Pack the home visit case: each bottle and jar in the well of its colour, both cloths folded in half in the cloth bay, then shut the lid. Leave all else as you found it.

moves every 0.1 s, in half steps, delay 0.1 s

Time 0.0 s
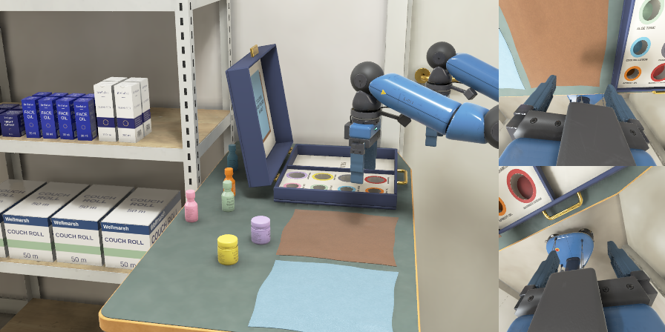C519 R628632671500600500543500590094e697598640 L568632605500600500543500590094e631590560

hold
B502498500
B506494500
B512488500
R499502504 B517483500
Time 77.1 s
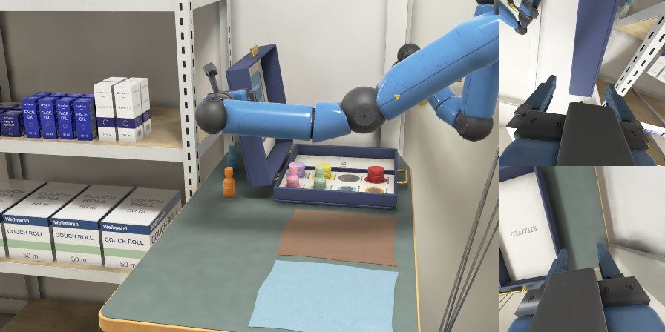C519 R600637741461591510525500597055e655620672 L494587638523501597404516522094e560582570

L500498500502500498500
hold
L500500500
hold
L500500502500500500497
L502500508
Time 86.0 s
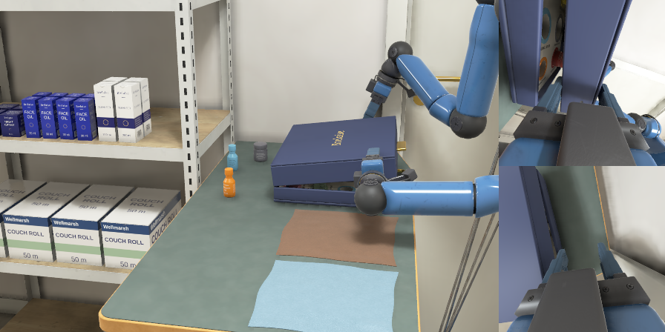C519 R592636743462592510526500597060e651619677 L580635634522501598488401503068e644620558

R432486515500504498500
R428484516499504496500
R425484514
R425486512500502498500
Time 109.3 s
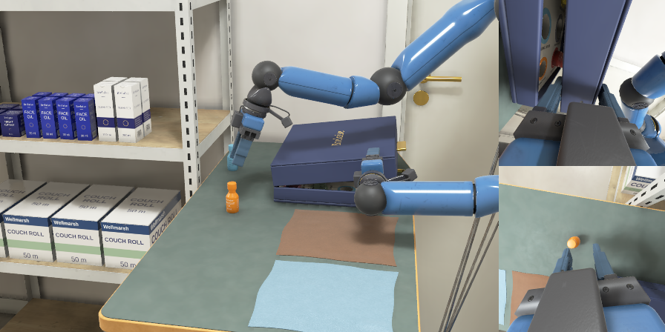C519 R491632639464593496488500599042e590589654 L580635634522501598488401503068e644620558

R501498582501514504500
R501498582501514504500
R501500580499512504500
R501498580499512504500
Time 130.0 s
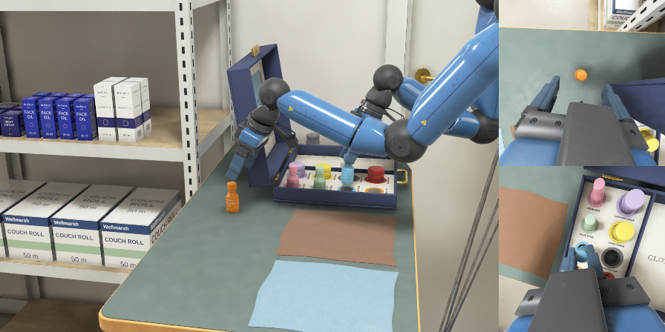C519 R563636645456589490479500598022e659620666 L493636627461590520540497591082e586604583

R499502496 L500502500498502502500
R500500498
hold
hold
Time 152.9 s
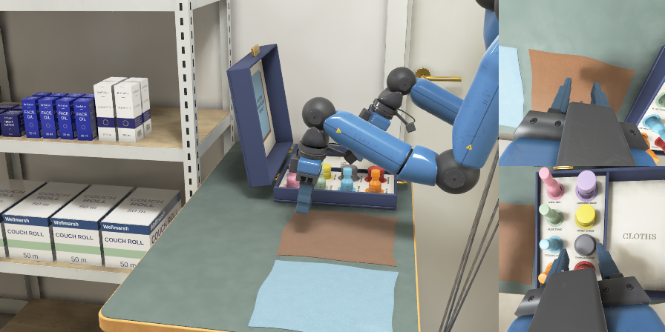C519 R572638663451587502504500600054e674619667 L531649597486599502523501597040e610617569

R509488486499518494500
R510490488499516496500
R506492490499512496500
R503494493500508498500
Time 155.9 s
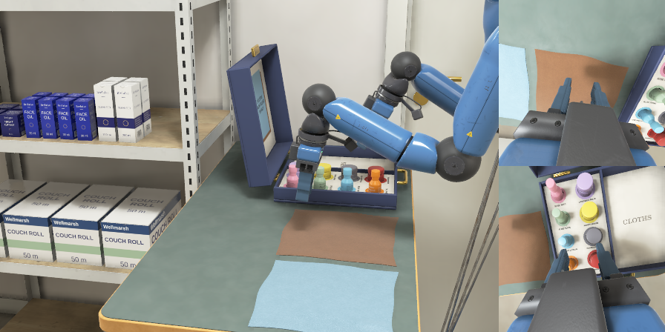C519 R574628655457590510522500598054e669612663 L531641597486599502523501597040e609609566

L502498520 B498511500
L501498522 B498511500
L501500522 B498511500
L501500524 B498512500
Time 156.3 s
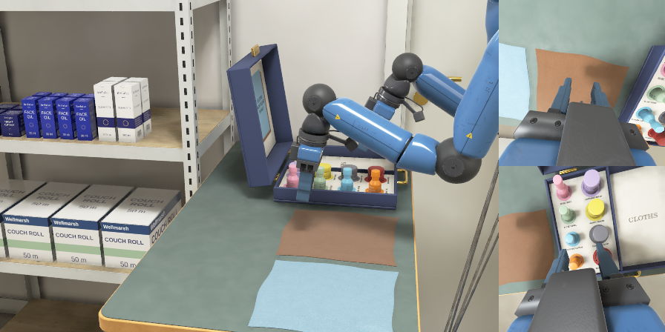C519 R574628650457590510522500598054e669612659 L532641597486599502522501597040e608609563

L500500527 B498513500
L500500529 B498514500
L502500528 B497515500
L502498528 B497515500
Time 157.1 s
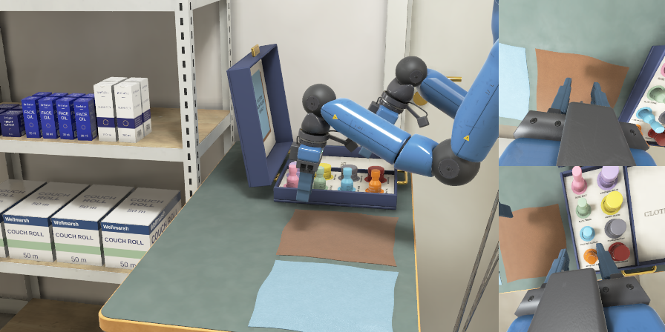C519 R574628637457590510522500598054e668612646 L532641597486599502523501597040e605607555

L501498533 B497516500
L501500533 B497516500
L503500532 B498517500
L501498533 B497517500
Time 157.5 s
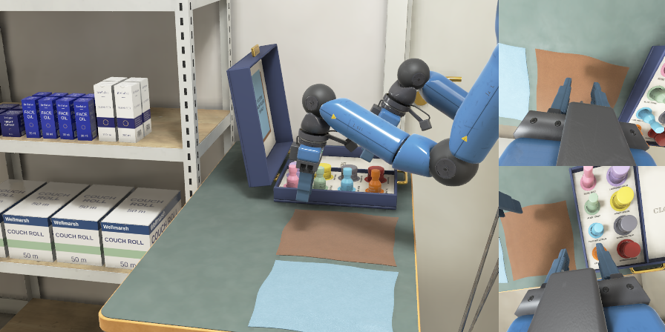C519 R573628630457590510522500598054e668612638 L532641597486599502522501597040e603605552

L501500533 B497516500
L501500533 B497516500
L501498533 B497516500
L503498532 B497516500
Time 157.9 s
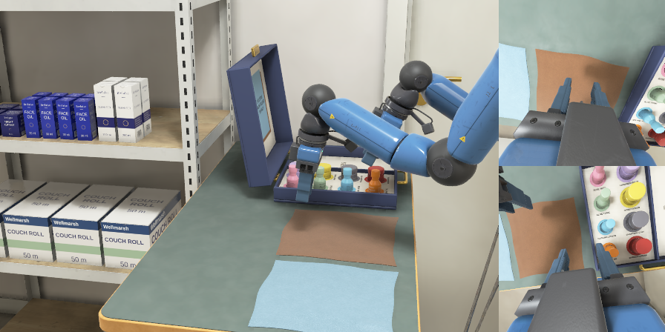C519 R573628622457590510522500598054e668612631 L531641597486599502522501597040e600604548

L503500532 B497516500
L501500533 B497516500
L500500531 B497515500
L500498529 B498514500
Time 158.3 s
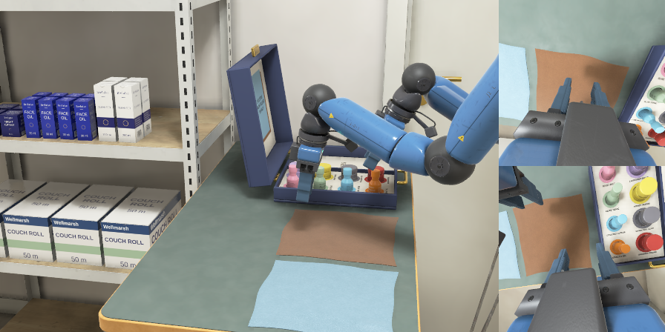C519 R572628615457590510522500598054e667612624 L532641597486599502523501597040e599602544

L502498528 B498514500
L502500528 B498514500
L500500527 B497513500
L501500524 B497512500
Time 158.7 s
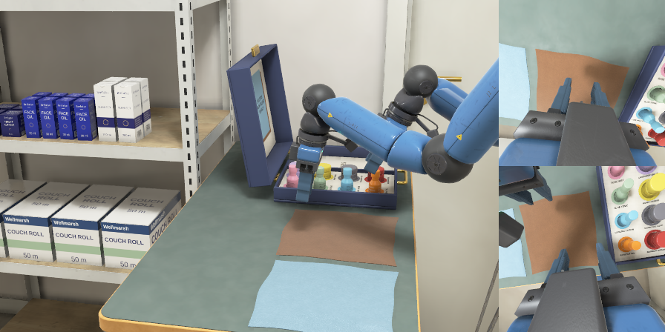C519 R572628609457590510522500598054e667612617 L531641597486599502522501597040e597600542

L503498522 B498512500
L501498522 B498511500
L500500520 B498510500
L500500520 B498509500
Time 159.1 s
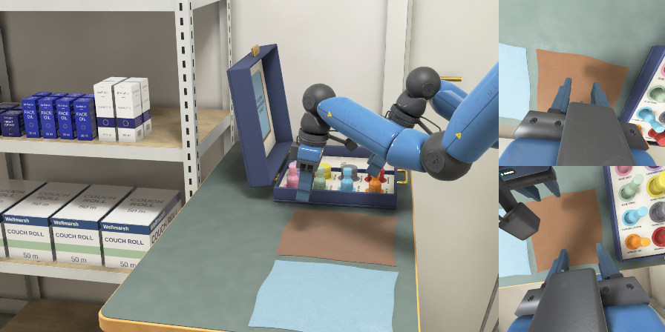C519 R572628604457590510522500598054e667612612 L532641596486599502523501597040e595598540

L502498518 B499509500
L501498516 B499508500
L501500514 B499507500
L501500512 B499506500
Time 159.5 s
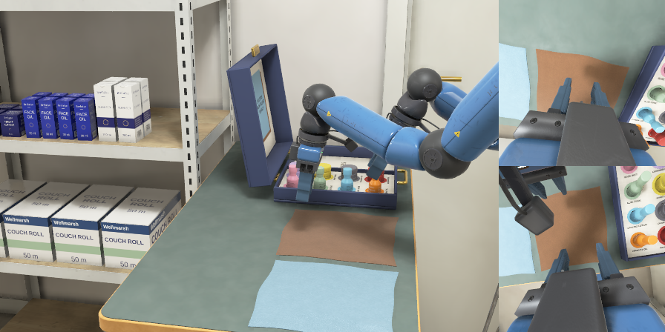C519 R572628599457590510522500598054e666612608 L531641596486599502523501597040e594596538

L500500510 B499505500
L500500508 B499504500
L502500508 B499503500
B500502500
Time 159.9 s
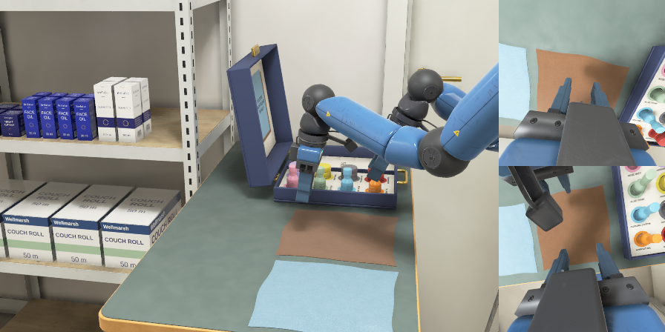C519 R572628597457590510522500598054e666612605 L531641596486599502522501597040e594595537

L500498502
hold
hold
hold
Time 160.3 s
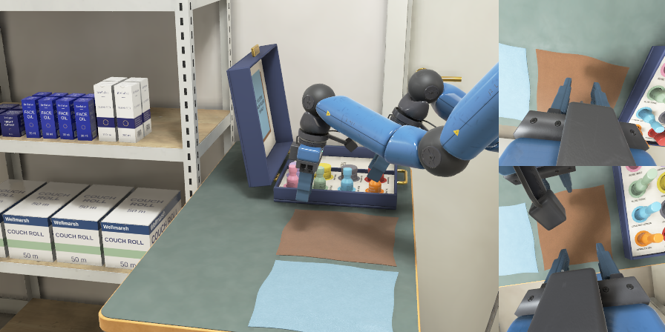C519 R571628596457590510522500598054e666612605 L531641596486599503523501597040e593595537

hold
R502504498500500498497 L500502500500500500510
R503512495499500494500 L498506500500500498500
R507522492498500490500 L496514501499500496500
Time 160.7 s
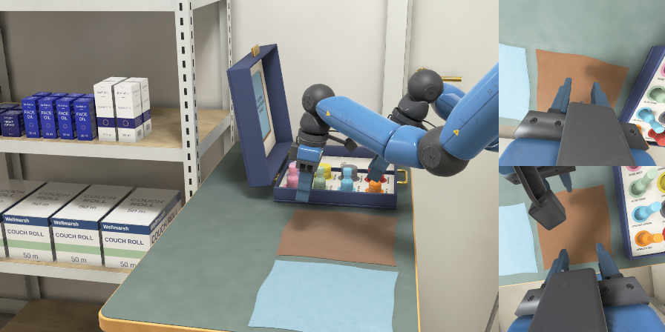C519 R572628596457590510522500598054e666612605 L531642597486599502523501597040e593595537

R508530490497500486500 L494520501499500494500
R509536486497500484500 L493522504499500494500
R511540483496500482500 L493522504499500494500
R511542485496500482500 L495524503500500492500
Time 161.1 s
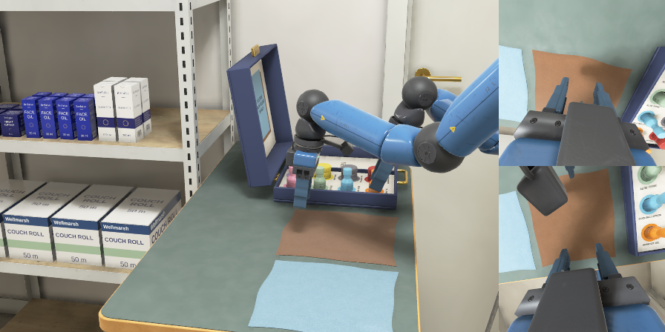C519 R573635594466594508522500598051e664612605 L530646597490599501523501597050e591593539

R511542485496500482500 L493526504500500492500
R511542483496500480500 L492526502499500494500
R511542485496502480500 L493526504499500494500
R511542485496502482500 L495526503499500494500
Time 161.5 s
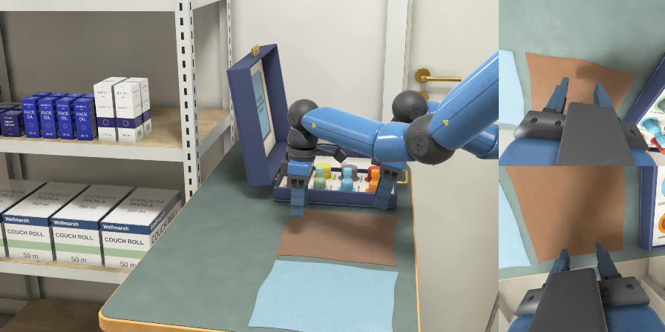C519 R576645590480598505522500598051e661613604 L529651598496600501523500597050e587589541

R511542485496500482500 L496526501499500494500
R509542486494500483500 L498526500
R504542489495500485500 L498524500
R500538492498500490500 L500524500
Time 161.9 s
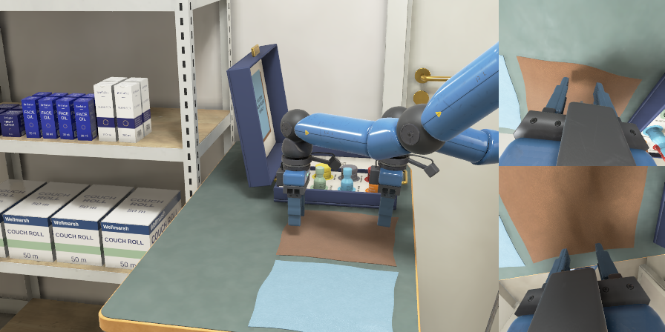C519 R578654587494600502523500597051e658613603 L527658598500600500523500597050e584585543

R497534495499500494500 L500520500
R495526497 L500514500
R498516498500500498500 L500508500
R500506498 L500504500
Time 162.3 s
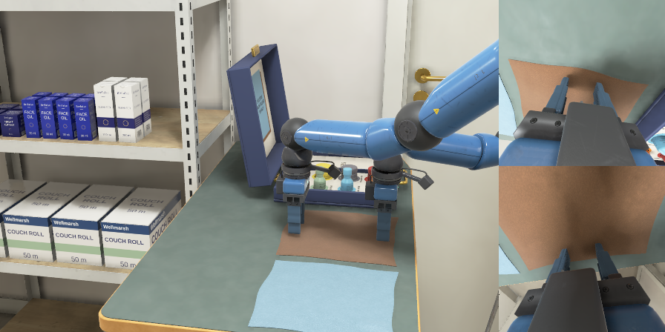C519 R577662586499600500523500597051e655613603 L527662598500600500523500597050e583584544

hold
hold
hold
R500502500 L500500500
R500504500 L500502500
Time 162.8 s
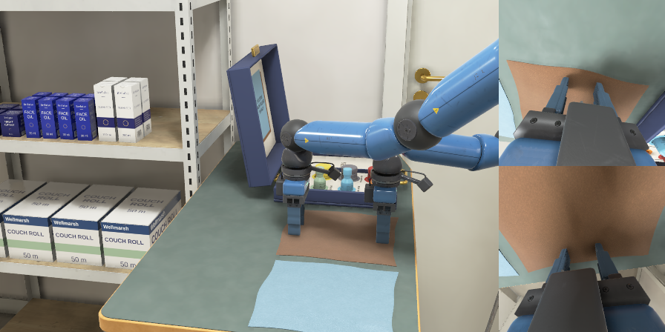C519 R577663585500600500523500597051e655613602 L527663598500600500523500597050e583584544

R500504500 L500504500
L500504500
R502502500500500500497
R502502500500500500509
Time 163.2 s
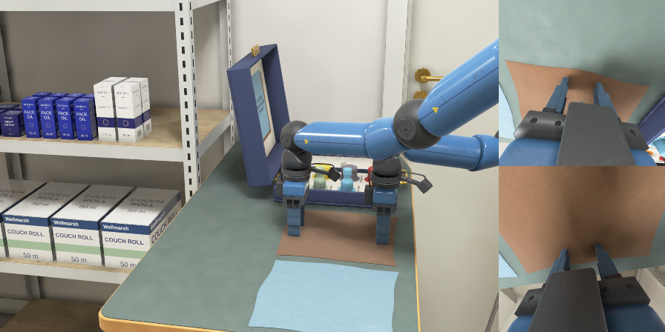C519 R577664585500600500523500597051e655613602 L527664598500600500523500597050e582583545

hold
hold
hold
hold
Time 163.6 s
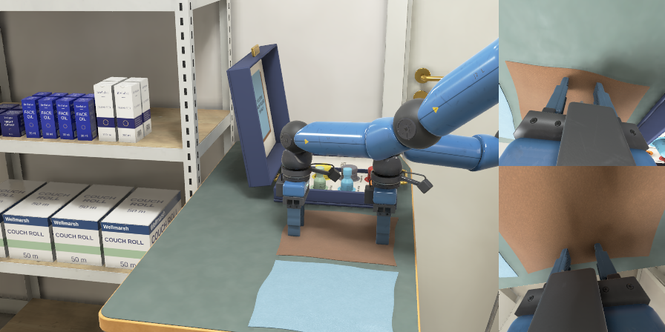C519 R577664585500600500523500597048e655613603 L527664598500600500523500597050e582583545

hold
hold
R500502500 L500502500
hold
hold
R500502500500500500497 L500502500500500500497
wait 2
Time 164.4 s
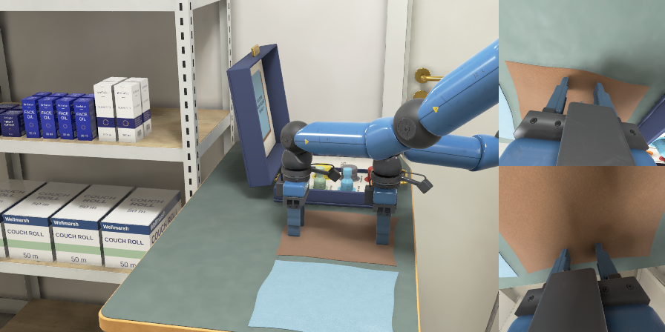C519 R577664585500600500523500597050e655613602 L527664598500600500523500597050e582583545

L500502500500500500497
hold
R500502500500500500497 L502502500500500498497
hold
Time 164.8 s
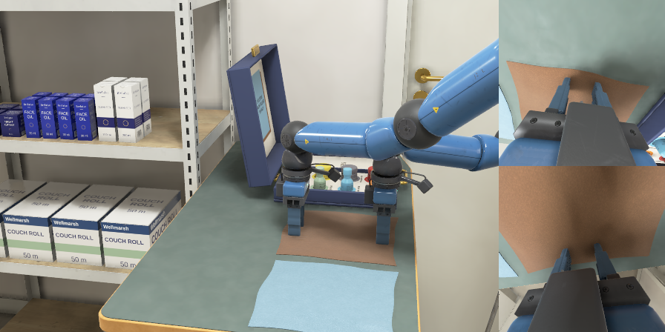C519 R577664585500600500523500597047e655613602 L527664598499600500523500597044e582583544

R500502500500500500497 L500502500500500500497
hold
R500502500500500500497 L500502498500500500497
hold
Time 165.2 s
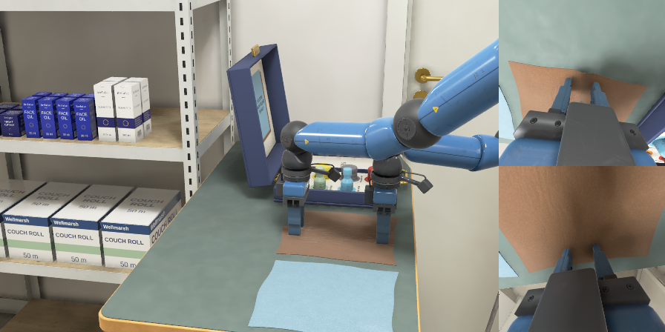C519 R577664585500600500523500597042e655613602 L527664598500600500523500597039e582583545

R500502502500500500497 L500502500500500500497
hold
R500502500500500500497 L502502500500500500497
hold
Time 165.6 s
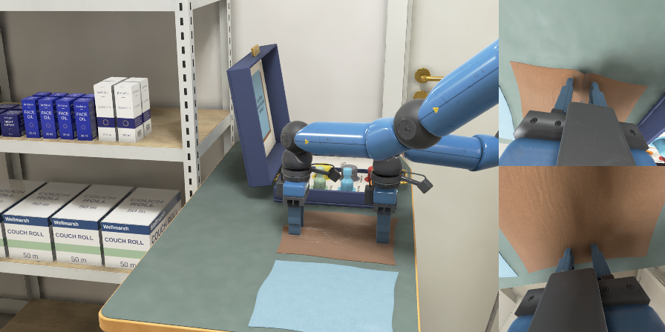C519 R577664585500600500523500597036e655613602 L527664598499600500523500597033e582583544

R500502500500500500497 L500502500500500498497
hold
R500502500500500500497 L500502500500500500497
hold
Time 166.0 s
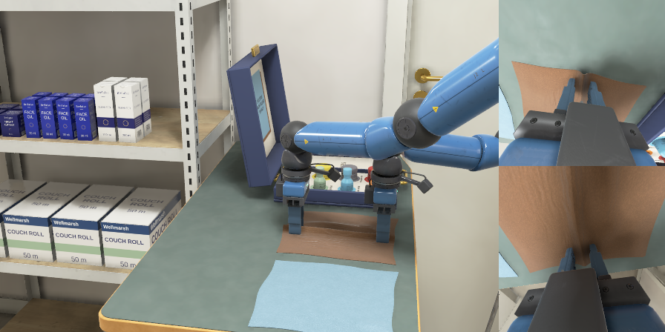C519 R577664585500600500523500597031e655613602 L527664598500600500523500597027e582583545

R500502500500500500497 L500502500500500500497
hold
R500502500500500500497 L500502500500500500497
hold
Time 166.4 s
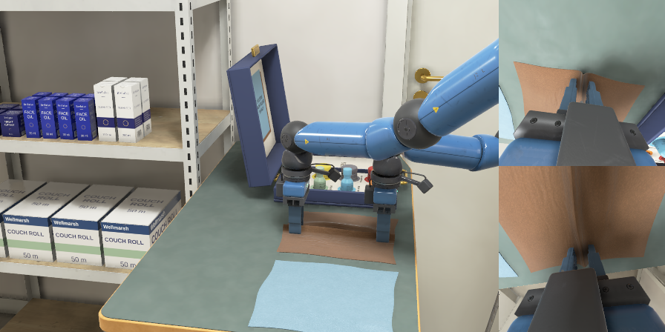C519 R577664585500600500523500597025e655613602 L527664598500600500523500597022e582583545

R500502500500500500497 L500502500500500498497
hold
R500502500500500500497 L500502498500500500497
hold
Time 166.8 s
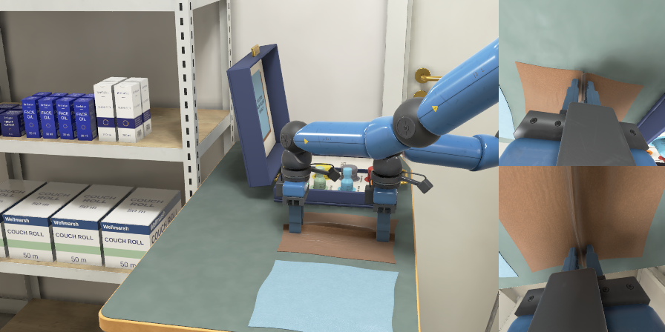C519 R577664585500600500523500597020e655613602 L527664598500600500523500597016e582583545

R500502500500500500497 L500502500500500500497
hold
R500502500500500500497 L500502500500500500497
hold
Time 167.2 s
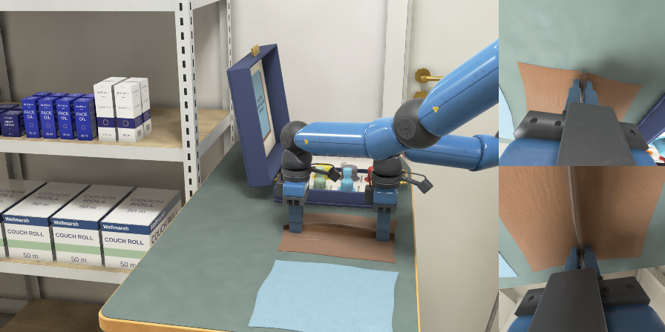C519 R577664585500600500523500597014e655613602 L527664598500600500523500597011e582583545

R500502500500500500497 L502502500500500500497
hold
R500502502500500500497
hold
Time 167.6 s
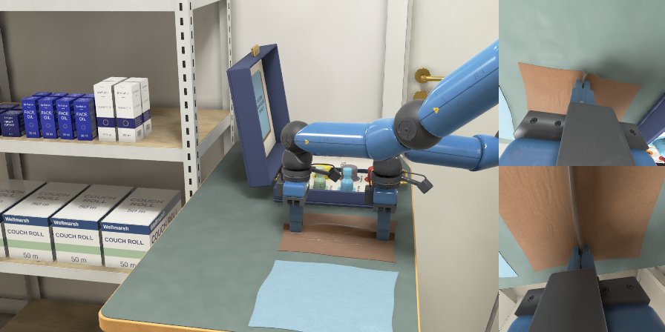C519 R577664585500600500523500597006e655613602 L527664598499600500523500597002e583583544

hold
L500502500500500498507
hold
R500502500500500500507
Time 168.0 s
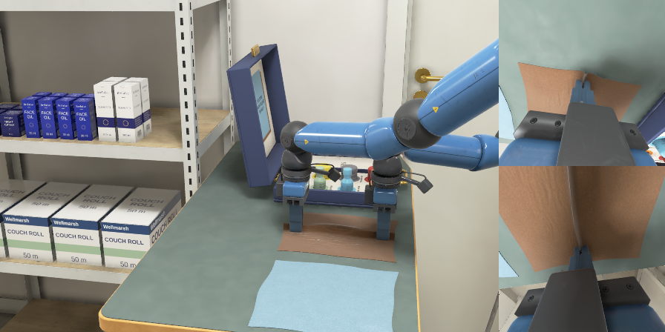C519 R577664585500600500523500597003e655613602 L527664598500600500523500597002e582583545

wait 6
R500498500 L500498500
R500488500e500484500 L500486500e502486500
R500470500e500466500 L500470500e500468500
R502456500e500458500 L500454500e502460500
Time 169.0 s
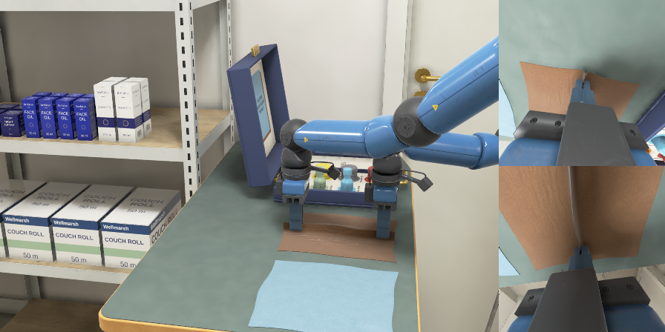C519 R577662585500600500523500597003e655612603 L527662598500600500523500597003e582582544

R502450500e498460500 L502450500e503464497
R502452500e498460500 L502452500e503466497
R500460500e498460500 L500460500e502462500
R500464500e498460500 L500462500e500460500
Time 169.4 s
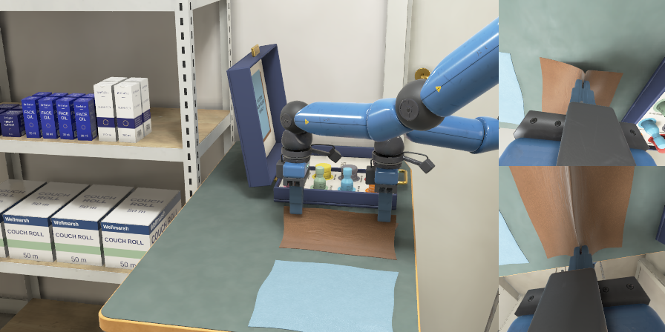C519 R577651585500600500523500597003e655603603 L528651598500600500523500597003e583574544

R500464500e498460500 L498462500e500460500
R500462500e498462500 L500462500e500462500
R500464500e500462500 L500464500e500462500
R500474500e500462500 L502474500e498458502
